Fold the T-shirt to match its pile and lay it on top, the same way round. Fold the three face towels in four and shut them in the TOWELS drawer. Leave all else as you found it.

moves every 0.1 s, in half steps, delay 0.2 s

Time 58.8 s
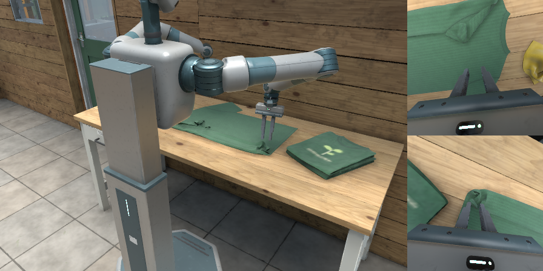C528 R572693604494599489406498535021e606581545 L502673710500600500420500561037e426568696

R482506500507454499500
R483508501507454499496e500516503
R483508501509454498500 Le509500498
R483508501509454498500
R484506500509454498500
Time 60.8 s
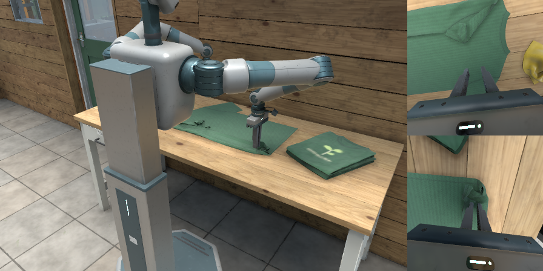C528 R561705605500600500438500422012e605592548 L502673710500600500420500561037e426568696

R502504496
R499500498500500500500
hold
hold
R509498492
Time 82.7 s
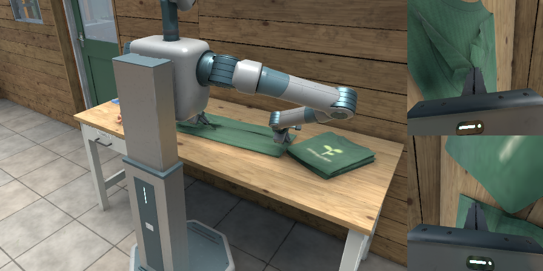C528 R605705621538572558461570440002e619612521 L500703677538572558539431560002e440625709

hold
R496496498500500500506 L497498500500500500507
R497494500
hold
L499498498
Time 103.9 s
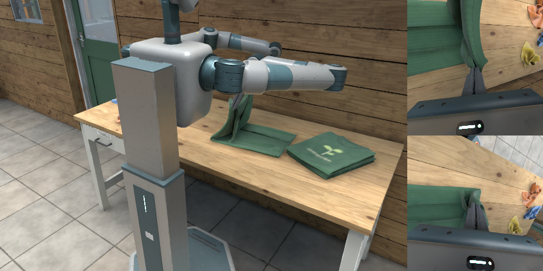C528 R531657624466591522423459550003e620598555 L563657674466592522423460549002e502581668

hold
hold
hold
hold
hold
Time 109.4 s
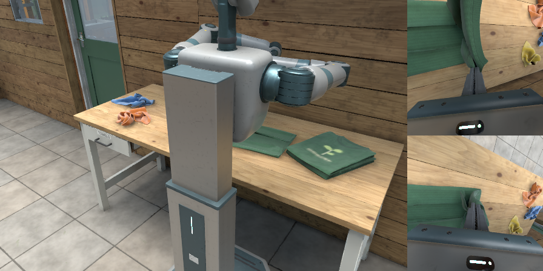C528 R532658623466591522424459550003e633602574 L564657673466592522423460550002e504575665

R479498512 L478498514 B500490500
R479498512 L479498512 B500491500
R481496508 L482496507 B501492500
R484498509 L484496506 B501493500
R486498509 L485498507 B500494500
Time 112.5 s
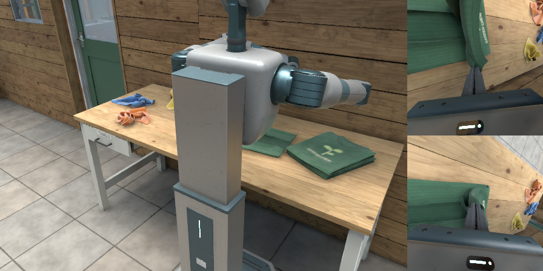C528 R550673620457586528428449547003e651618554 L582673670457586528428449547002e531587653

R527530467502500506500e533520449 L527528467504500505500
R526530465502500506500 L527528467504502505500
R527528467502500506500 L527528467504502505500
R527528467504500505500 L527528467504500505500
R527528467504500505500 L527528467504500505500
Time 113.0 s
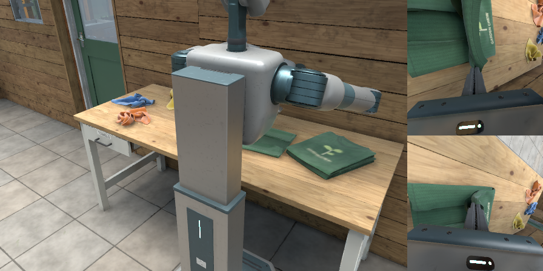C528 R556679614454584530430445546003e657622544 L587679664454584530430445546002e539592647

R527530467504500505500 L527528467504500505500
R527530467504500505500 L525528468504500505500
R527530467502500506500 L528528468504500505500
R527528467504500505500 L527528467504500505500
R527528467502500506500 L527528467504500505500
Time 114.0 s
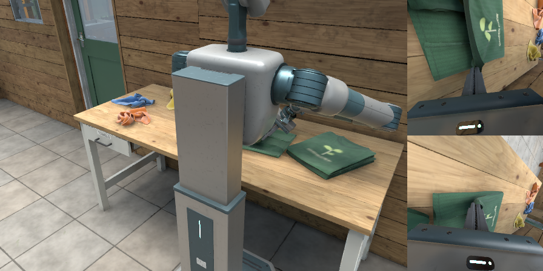C528 R568691601449579534434439543003e665630521 L599691651448579533434439543002e556605630

R531528471502500506500e517498449 L529526473504500505500
R531528474505500506500e516498450 L529528473504500505500
R531528474505500506500 L531528474507500505500
R530528477505500506500 L529526476507502505500
R521520482 L521516482
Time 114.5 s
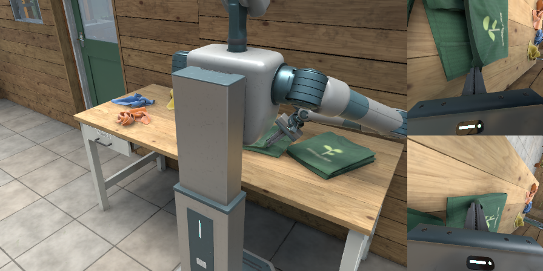C528 R574697596446576535436435541003e668630511 L606697646445576535436435542002e565612617

hold
hold
L496500501500500500500
hold
L496498498
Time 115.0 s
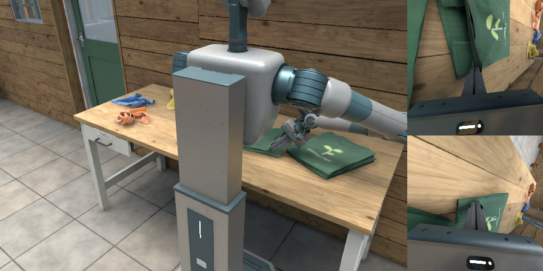C528 R578700593444574537438433540003e669630506 L610700644444574537438433541002e569616608

hold
hold
hold
R497498500
L493496498
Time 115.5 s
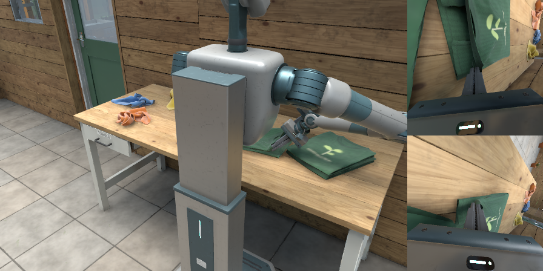C528 R578700593444574537438433540003e669630506 L610700644444574537438433541002e569617607

R497498500 L492496499
hold
hold
L494496500
R497498500
hold
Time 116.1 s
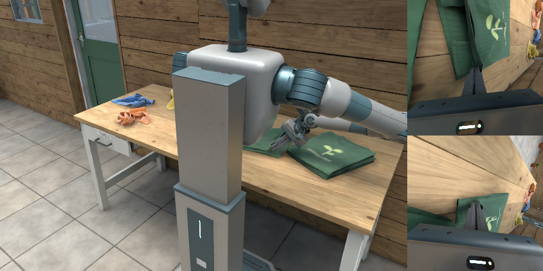C528 R578700593444574537438433540003e669630506 L609700644444574537438433541002e569616608

hold
R500504497503500503500 L497500497501500502500
R503510495502500506500 L499504496503500503500
R503512495
R502506496503500503500
hold
L492496499500500500500
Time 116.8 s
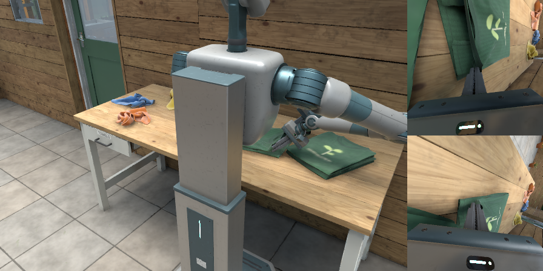C528 R579702593442572537440431540003e669631504 L610701643443573537439432540002e571619602

hold
L493496498
hold
hold
hold
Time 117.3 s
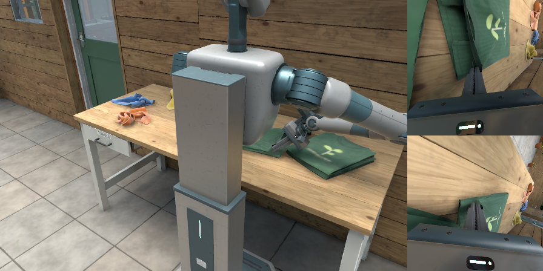C528 R579702593442572538440431539003e669631504 L610701643443573537439432540002e571619602

hold
R499500498501500502510 L494498500500500500510
R500502497501500502505 L493498498500500500506
hold
hold
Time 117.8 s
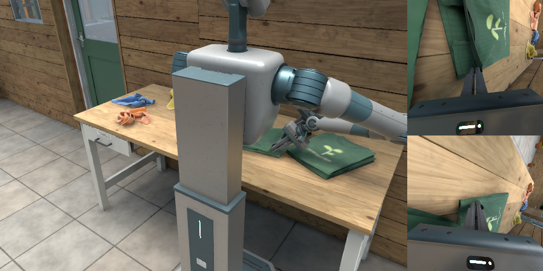C528 R579702593442572538440430539013e670631504 L610701643443573537439432540012e571619601

L493496498500500500497
hold
L493496498500500500506
hold
L493496498500500500497
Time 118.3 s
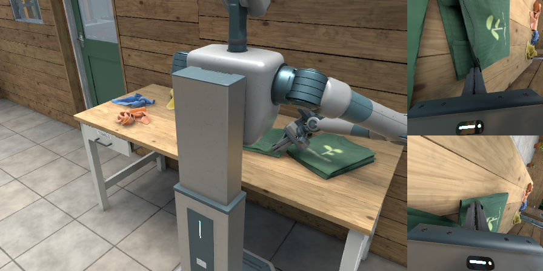C528 R579702593441571538440430539005e670631503 L610701643443573537439431540004e571619601

hold
L493498498500500500506
hold
hold
L493496498500500500497
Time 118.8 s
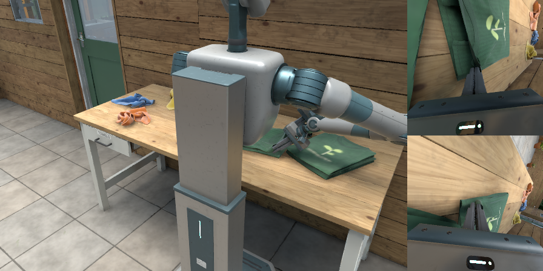C528 R579702593441571538440430539005e670631503 L610701643442573537439431540006e571620600

hold
L493496498500500500506
hold
L493496498502500499497
L493496498
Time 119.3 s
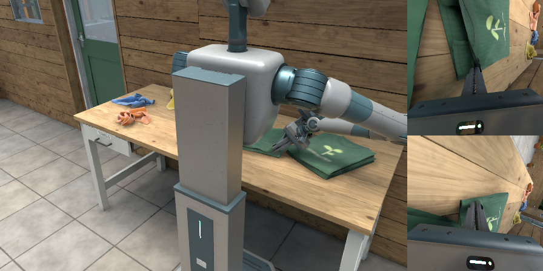C528 R579702593441571538440430539005e670631503 L610701643442573537439431540006e572620599

L493496498500500500506
hold
L495496497500500500497
L493496498
L492496499502500499506
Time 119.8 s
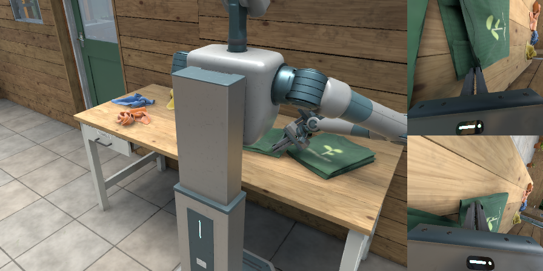C528 R579702593441571538440430539005e670631503 L610701643442573537439431540005e572620599

hold
L492496499499500498500
L493496498499500498497
hold
hold
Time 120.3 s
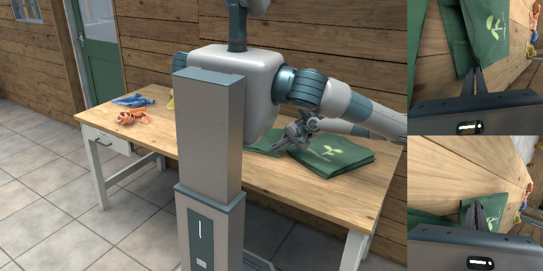C528 R579702593441571538440430539005e670631503 L610701643442573538439431539006e571619601

L493496498500500500509
hold
hold
hold
hold
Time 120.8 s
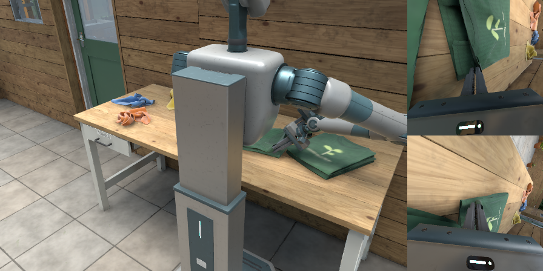C528 R579702593441571538440430539005e670631503 L610701643442573537439431540005e571619601

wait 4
R509498489495500494511 L508498485496500493511
R523498481491500486512 L523500475493500488500
R535496473486500480500 L538498468487500482500
R542492470485500476500 L543498464485500479500e500492506
R544488468484500474500 L544490465485500476500
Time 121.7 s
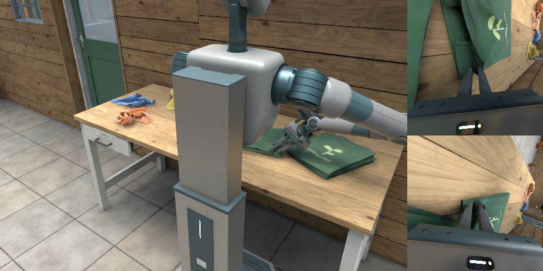C528 R581702591444574536438433541017e671629503 L612702641445576536437435541016e572618601

R544484468482500473506 L541486468484500474507
R535476473481500471500 L535476476484500472500
R529472478480500470508 L526470478480500470508
R520466486477500467500e500456571 L518462485477500467500
R512462490476500465508e494452589 L511460488476500465507
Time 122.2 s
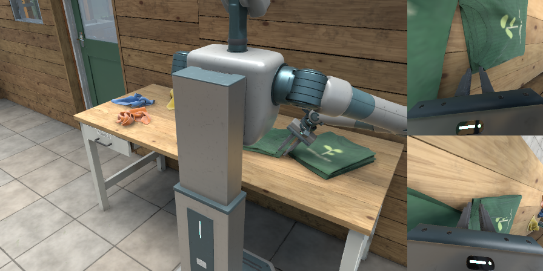C528 R590700585458587527428450548031e673622506 L621700635459587527427450547031e567613613

R508456494475500464500e487448603 L505454493475500464500
R503452495476500462506e481448608 L500450494475500464507
R500448497478500464500e475446610 L497446497476500465500
R499448498480500467500 L496446498479500468500
R499462498485500476500 L496460498483500477500
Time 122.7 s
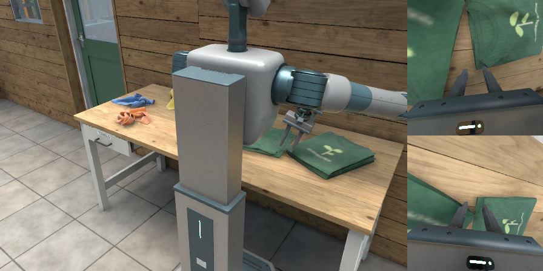C528 R592692583480597513419476554045e671612525 L624692633481597513419477554045e552608634

R499476498 L496476498
R499490498
hold
hold
hold
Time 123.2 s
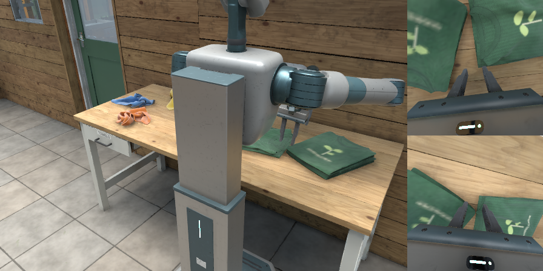C528 R593686583493600505417491555045e668607534 L624686633493600505417491555045e545607641

hold
hold
L498498501
L501500502
hold
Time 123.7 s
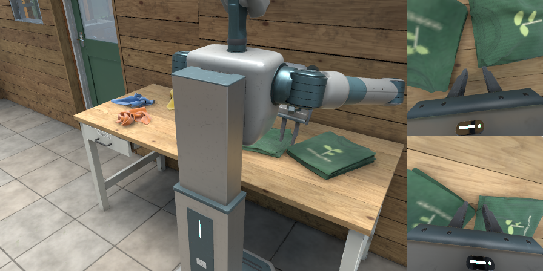C528 R593686583493600505417491555045e668607534 L624686633493600504417491555045e545607641

hold
L497498500
hold
hold
R486508509500500500504 L485506504500498500503
R474516516499500498508 L475514511502498499507
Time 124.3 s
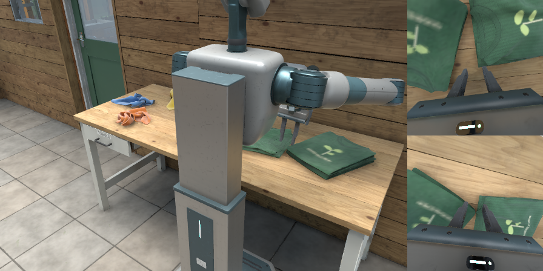C528 R593686583493600505417491555045e668607534 L624686634493600505417491555045e545607640

R465524524 L464522517500500497500
R461526528497500497504 L460526521499500498505
R462528527 L460528518499500498500e464514520
R464530525499498498505 L462530517499500498505e470514517
R466534521499498498500 L466532516
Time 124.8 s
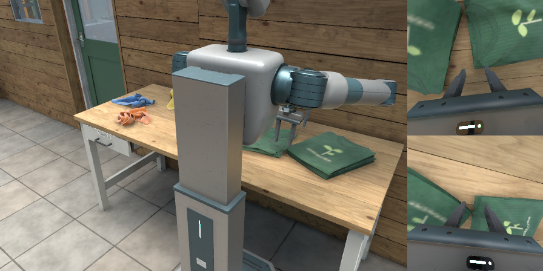C528 R587691588494600504417493555057e663611541 L618691637493600504416492554057e539609644

R467538520 L468536514499500498500
R470542517500500497500 L471540512
R473544515 L472544510
R479546512 L478546508
R484544509 L484546506
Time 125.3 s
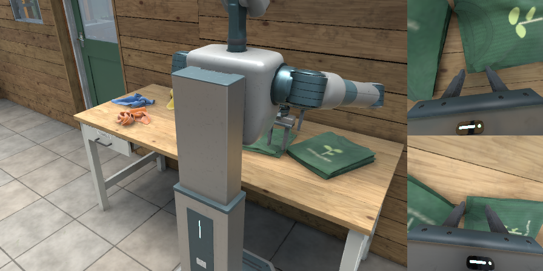C528 R581699592495600503416494554062e656617548 L612698640494600504416493555062e533613647

R490534503 L488534505
hold
R497506500
R497500500500500500500 L497500497
hold
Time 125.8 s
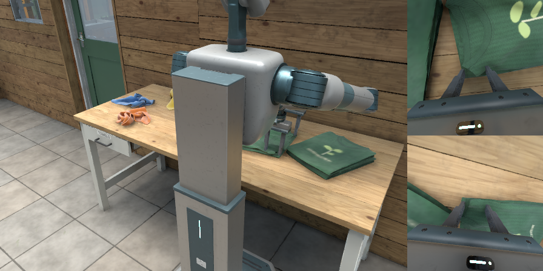C528 R579705593495600503416494554062e654621548 L610704641494600504416493554062e532617646

hold
L499498498
hold
R500500497 L500498497
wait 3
R500498500
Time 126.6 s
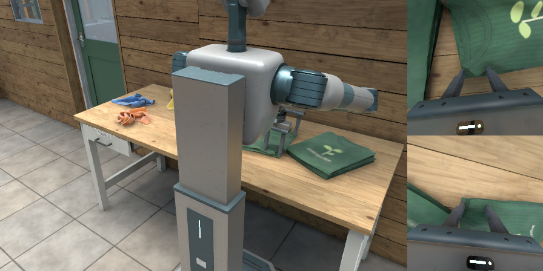C528 R579705593495600503416494554062e654622548 L610705641494600504416493554062e532617646

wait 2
R499500498
R499502498 L499502498
R499504498 L499506498
R499506498 L499508498
R499506498 L499508498
R499506498 L499508498
R499506498 L497508500
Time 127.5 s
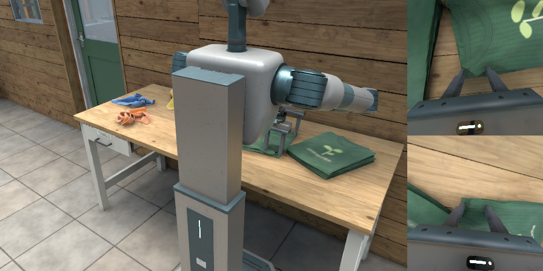C528 R579706593495600503416494555062e654622548 L611706641494600504416493554062e532618646

R499506498 L497508500
R497506500 L497506500
R497506500
hold
R499502498 L497504500
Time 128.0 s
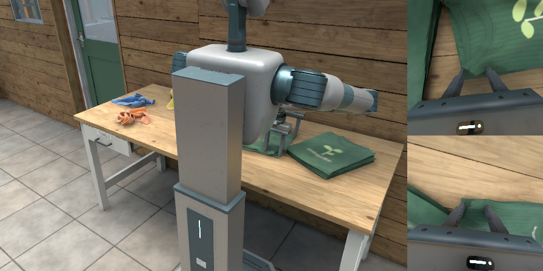C528 R579707593495600503416494554062e653623548 L610707640494600504416493554062e532618646

hold
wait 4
R499504498503500503500 L497504500
R499504498504500505500
R499504498 L497506500
R499504498
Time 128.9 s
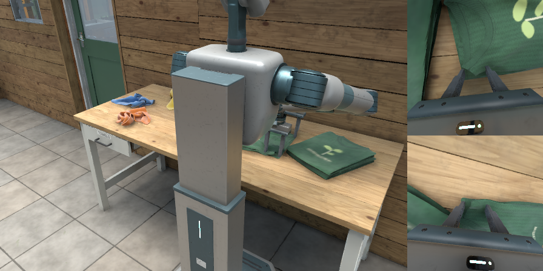C528 R579707593494600504416493554062e654623547 L610707641494600504416493555062e532619646

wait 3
R499506498 L497506500
hold
R497506500501500502494 L497506500500500500494
R496504501 L496506501
R494504502501500502490 L494506502500500500494
R491504502503500503500 L493504504
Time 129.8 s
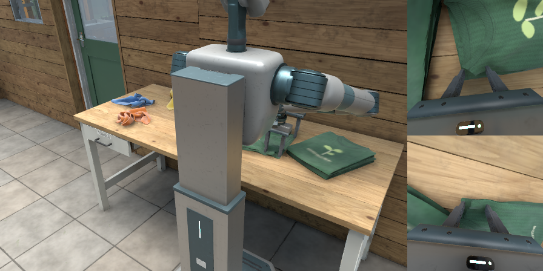C528 R579707593493600505416491554056e654624546 L610707641494600504416493555056e532619645

R491504502501500504493 L491504502501500502495
R491506502 L490506503
R493504504501500504495 L490506503501500502494
R490504503503500503500 L488504505
R490504503503500503495 L490504506501500502495
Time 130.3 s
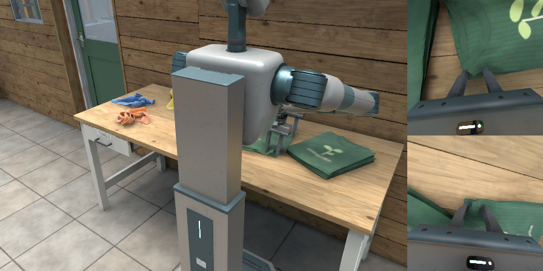C528 R578707594491599505417490554041e654624546 L609707641493600504417492555040e532619646

R490504503504500505500 L490506506
R490504503504500505494 L490506506503498503494
R490504503502500506500 L488506505
R490504503502500506494 L488506505504500505495
R490504503502500506500 L488504505504500505500
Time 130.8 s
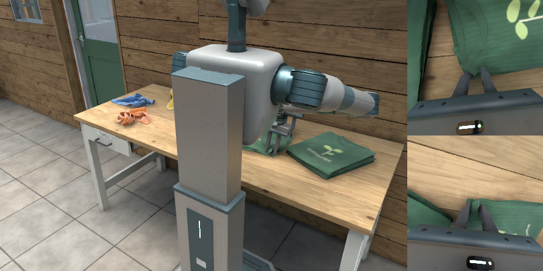C528 R577707595489599508417487554031e654625545 L608707642492600505417491554030e531618646

R490504503504500507495 L488506505504500505493
R490504503506500508500 L488506507505500506500
R491504502506500508493 L490506506505500506494
R491504502 L488506505505500509500
R491504502501500504494 L488506505505500509493
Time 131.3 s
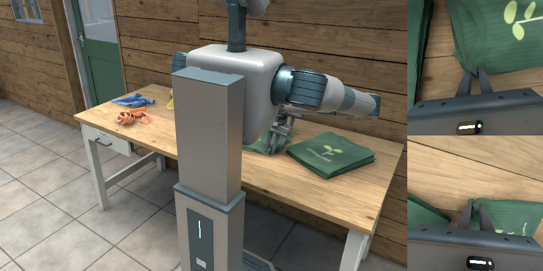C528 R575707596485598510417482553016e655626543 L607707643489599508417487554016e533618646

R490504503 L488504505505500509500
R490504503500500503494 L487504506505500506495
L488504505504500505500
R493504501500500500495 L488504505503500503495
R494504500500500500495 L491506505501500502495
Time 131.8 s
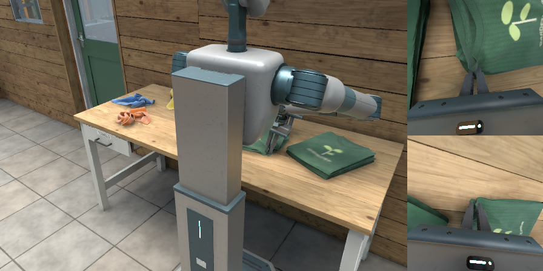C528 R574707597482598511418479553011e655627543 L606707644484598511418481554009e535617644

R494504500500500500495 L493506504
hold
R496506498
hold
hold
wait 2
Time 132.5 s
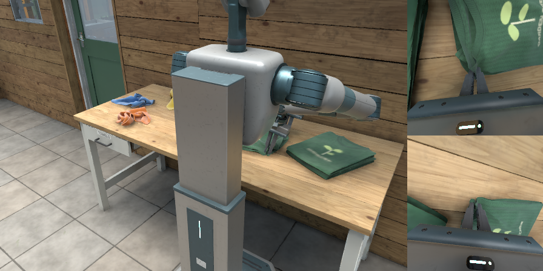C528 R574707597483598512418479553010e655627543 L605707644484598511418480554008e535617644

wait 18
R493490501499502498500 L491492505
R491474502496502498500 L488476507499500498500
R488460505495502497500 L486462509
R487452506496502495500 L486450509497500497500
R488448505495502494500 L490446506497500497500
R490446503495500494500 L490446506496500495500
R491446502495500494500 L491448505496500495500
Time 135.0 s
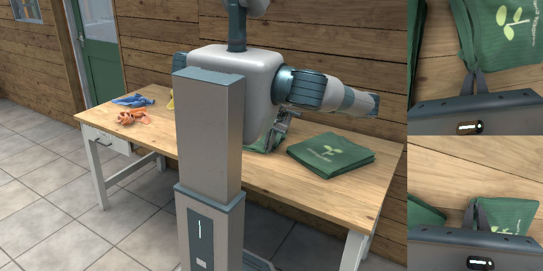C528 R572702598485598510418482554010e654623548 L604702645485598510418482554008e531614648

R490446503495500494500 L491446505495500494500
R490448503495500494500 L491446505495500494500
R491448502494500492500e487458534 L493446504495500494500e479472518
R491448502 L493448504495500494500e480470517
R493446501496502493500 L493446504495500494500
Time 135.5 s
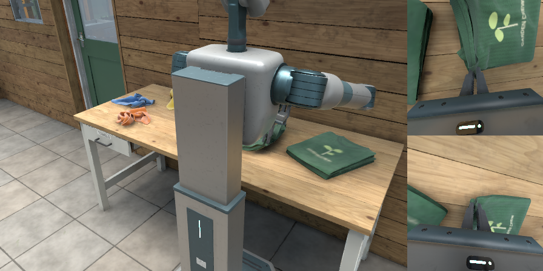C528 R571691599489599507417487554010e651617554 L602691647489599507417487554008e526609652

R491448502496502493500 L493446504495500494500
R491450502496500493500 L491450502496500495500
R493462501496500495500 L493462501
hold
hold
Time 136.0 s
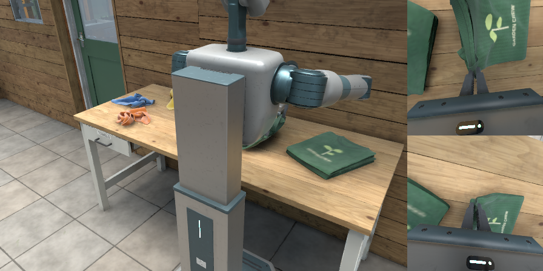C528 R569681600493600504417492555010e649609560 L601681648493600504416492554008e521604655

hold
hold
hold
hold
R491476502499500498500 L493474501500500497500
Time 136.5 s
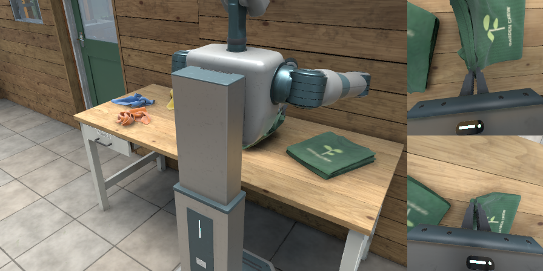C528 R569680600494600503417493555010e649608560 L600680648493600504416492554008e521603656

R485452507497500497500 L487450506499500496500
R481430511499500496500 L482430510498500494500
R479424510498500494500 L479422510495502494500
R481420508 L482420510
R485420507496500495500 L484418506496502495500
R488420505496500495500 L488418505498500494500e479456512
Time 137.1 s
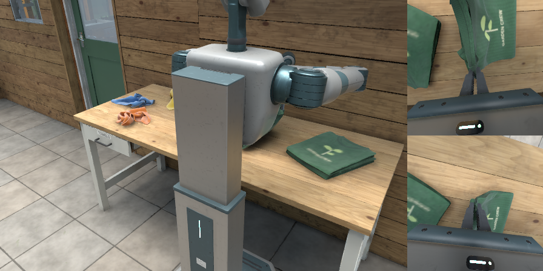C528 R566670602496600502417496555010e645601565 L598669650496600503416495554008e515598659

R491418502496500495500 L491416502498500494500
R493418501e487438516 L493418501498500494500
R496416498499500496500 L494416500
R497416497 L499416498
R499418496 L500416497
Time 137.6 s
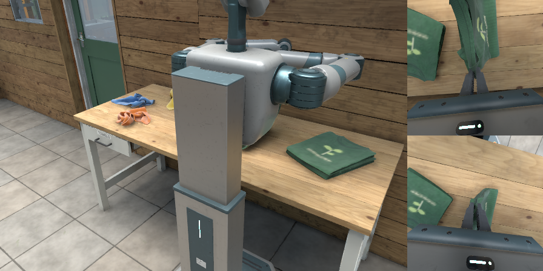C528 R564654603499600500416499555010e642589569 L596654651500600501416499555008e511589661

R502418496 L502416496
R503416495 L503416495
R505416493 L505416493
R506416492 L506416492
R508418491 L508416491
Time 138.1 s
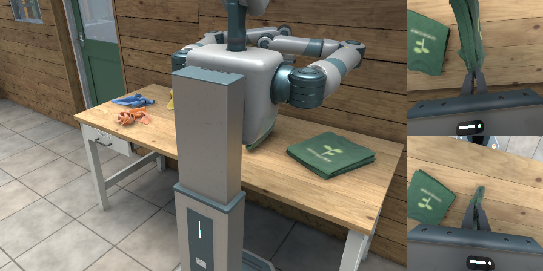C528 R564638603500600501416500555010e642577570 L596638651501600501416500555008e512581661

R509422489 L509422489
R508442491 L508442491
hold
hold
hold
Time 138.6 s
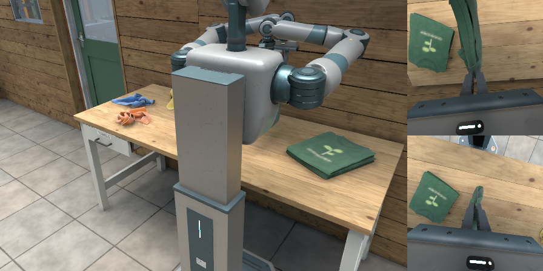C528 R566623601500600501416500555010e642569568 L597623649500600501416500555008e515574659

L499498498499500498500
R500498497
hold
hold
L500498494
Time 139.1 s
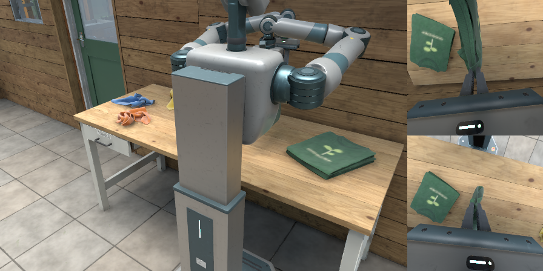C528 R566622601500600500416500555010e642569568 L597622650501600500416501555008e515573659

R502498496
hold
hold
R499498496
hold
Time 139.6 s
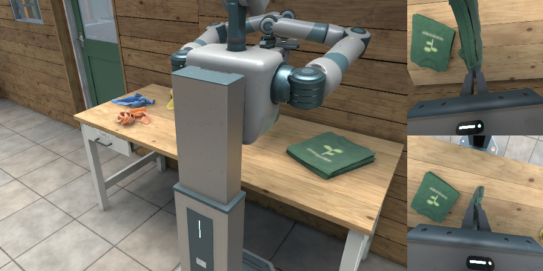C528 R566622601500600500416500555010e643569568 L598623649501600500416501555008e515574659

hold
hold
hold
B500499498
B501493488
B501483472
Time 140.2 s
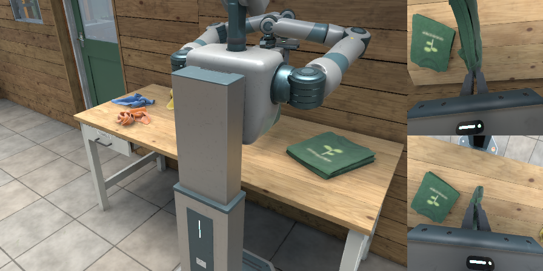C528 R566622601500600500416500555010e643569568 L598623649501600500416501555008e515574659

B501473455
B501467443
B502464439
B502466444
B501474456
